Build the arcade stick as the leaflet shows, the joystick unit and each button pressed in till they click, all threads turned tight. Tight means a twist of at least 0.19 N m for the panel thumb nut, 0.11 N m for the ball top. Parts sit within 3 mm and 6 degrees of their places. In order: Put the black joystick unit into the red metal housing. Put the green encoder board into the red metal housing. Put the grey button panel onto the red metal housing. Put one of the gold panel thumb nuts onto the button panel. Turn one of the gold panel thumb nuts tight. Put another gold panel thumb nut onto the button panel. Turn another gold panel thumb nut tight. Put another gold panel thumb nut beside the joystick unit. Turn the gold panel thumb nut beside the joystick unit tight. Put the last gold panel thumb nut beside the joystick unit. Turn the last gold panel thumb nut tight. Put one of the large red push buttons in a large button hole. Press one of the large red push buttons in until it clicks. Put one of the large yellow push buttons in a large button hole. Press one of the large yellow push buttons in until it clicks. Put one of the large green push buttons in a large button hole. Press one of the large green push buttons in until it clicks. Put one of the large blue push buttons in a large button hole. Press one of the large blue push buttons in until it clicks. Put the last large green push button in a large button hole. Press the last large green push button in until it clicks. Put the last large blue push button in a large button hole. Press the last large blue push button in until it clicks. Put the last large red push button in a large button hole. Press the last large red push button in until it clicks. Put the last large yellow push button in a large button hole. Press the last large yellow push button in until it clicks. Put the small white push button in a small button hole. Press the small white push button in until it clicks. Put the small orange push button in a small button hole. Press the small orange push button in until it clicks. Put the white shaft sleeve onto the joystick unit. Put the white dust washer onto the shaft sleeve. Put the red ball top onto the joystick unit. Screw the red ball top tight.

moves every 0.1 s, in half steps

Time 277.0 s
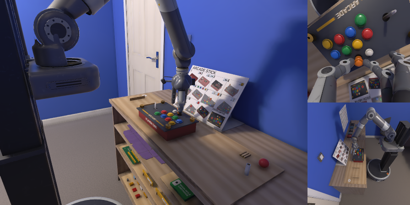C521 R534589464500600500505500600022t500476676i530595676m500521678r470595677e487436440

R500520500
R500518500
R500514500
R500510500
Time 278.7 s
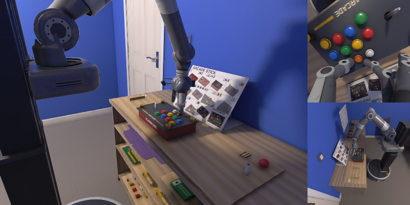C521 R534590464500600500504500600024t500475676i530619662m500522678r470618662e488437440

Rt500505500m500494500
R501498502t500505500m500494500
Rt500505500m500494500
Rt500505500m500495500
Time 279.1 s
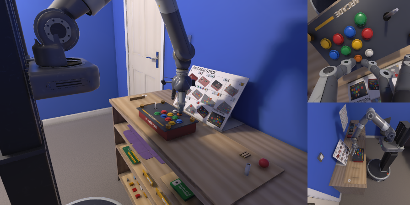C521 R534590465500600500504500600012t500480676i530624657m500516678r470624657e488437440

R499500503t500501499m500498499
Rt500505498i500499501m500492497r500498502
R500502500t500503500i500500499m500499500r500501500
R500504500t500503500i500499500m500496499r500499501
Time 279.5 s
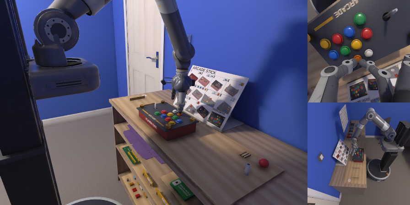C521 R534590465500600500504500600002t500485675i530623658m500510677r470624657e488437441

R500508500t500506498i500497502m500491496r500495504
R500510500t500500501i500505496m500502501r500500499
R500512500t500499501i500508493r500505496
R500512500r500503497
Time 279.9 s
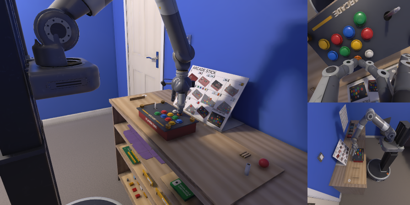C521 R534591465500600500504500600000t500487675i530621660m500507676r470619662e489438441

R500514500i500504497m500507503r500503497
R500516500m500508504r500505496
Rm500509504r500505496
Rt500498501m500510504
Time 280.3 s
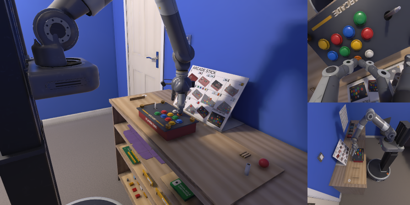C521 R534592465500600500504500600000t500486675i530625657m500507675r470621660e489439441

Rm500511505r500504496
Rm500512505
R500514500m500513506
R500506500t500497502m500514507r500504496
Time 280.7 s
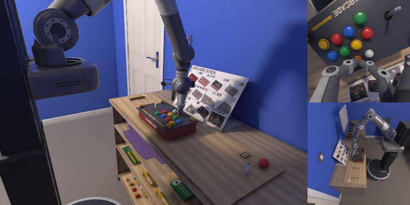C521 R534592465500600500504500600000t500486675i530625657m500508676r470621660e489439441

R501496497t500492502m500520506r500503497
R510480485502498499500t500483501m500530505
R520468467t500489500m500524502
R531468439501498502500t500494499m500503498r500503497
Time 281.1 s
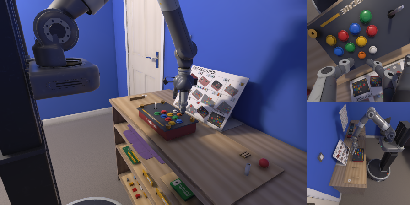C521 R537587460501600500503500600038t500473677i530625657m500535681r470620661e488435437

R541480417501496502500m500492497
R550494405503496501500e526498438
R552498401503496501500m500495499r500503497
R552500401503496501500
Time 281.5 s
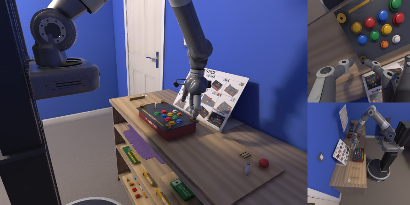C521 R548585439500600502500498600029t500473676i530625657m500526678r470618662e493435424

R552500401502496499500r500503497
R551502402502496499500r500503497
R552500404r500503497
R552500401503498501500
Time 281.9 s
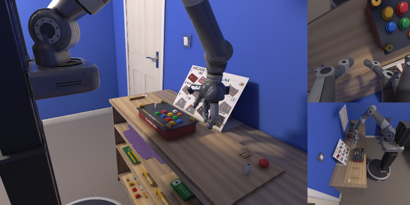C521 R560585417500600503497497600028t500473676i530625657m500525678r470616665e499437408

R552500401503496501500r500505496
R552500401502496499500r500506495
R551500402502496499500
R549504403502496499500r500505496
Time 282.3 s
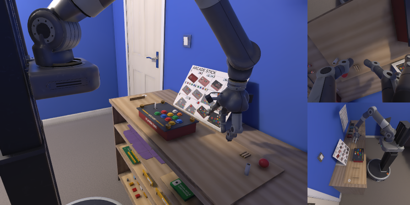C521 R571585395499600505494495600028t500473676i530625657m500525678r470618662e503443394

R548512406502496499500r500505496
R547524411r500505496
R541532421502498499500r500503497e524556462
R529532443e518546473
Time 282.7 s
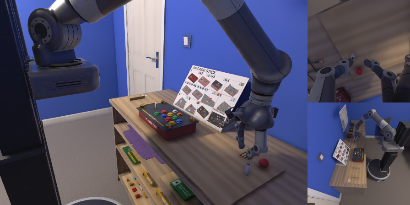C521 R581591377499600507491493599028t500473676i530625657m500525678r470623658e508454383

R519524465
R508512486
R501502497
R500498500
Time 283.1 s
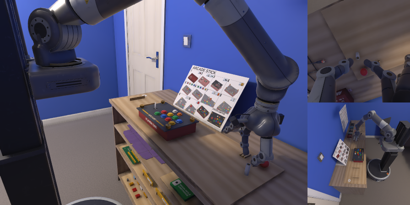C521 R582593374499600507491493599028t500473676i530625657m500525678r470624657e510459380

R500498500500498500500
hold
R500500500500500500500
R500502500
R500506500
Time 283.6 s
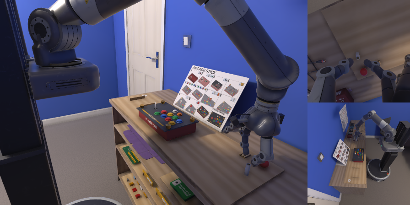C521 R582593374499600507491493599028t500473676i530625657m500525678r470624657e510459380

R500514500
R501524502
R501532502
R500532500
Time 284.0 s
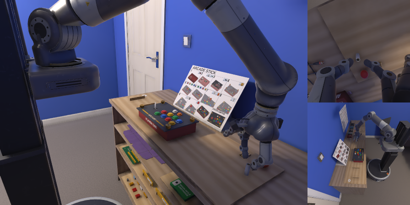C521 R583598374499600507491493599028t500473676i530625657m500525678r470624657e511462380

R500528500t500504500m500496500
R500518500t500505500m500495500
R500510500t500505500m500495500
Rt500505500m500495500
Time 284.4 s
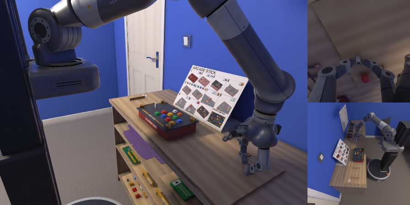C521 R582602374499600507491493599022t500477676i530625657m500521678r470624657e512465379

Rt500505500m500495500
Rt500505500m500495500
Rt500505500m500495500
Rt500501500m500499500
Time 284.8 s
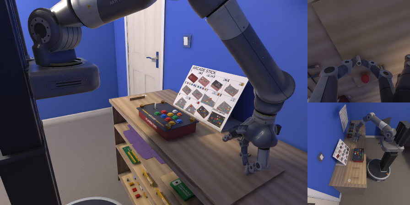C521 R583602374499600507491493599011t500482676i530625657m500516679r470624657e512465379

Rt500503499i500498502m500495498r500499501
Rt500505498i500493506m500490496r500493506
R498492501t500507497i500493506m500487495
R496482505t500507497i500492506m500489495r500492506
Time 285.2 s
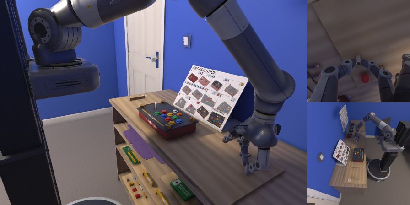C521 R582602374499600507491493599009t500482676i530620661m500515678r470619661e512465379

R487472517t500508497i500492506m500488496r500492506
R477468535i500492506r500492506
R462470558500498500500i500492505r500492505
R449476575500496500500i500492505m500488495r500492505
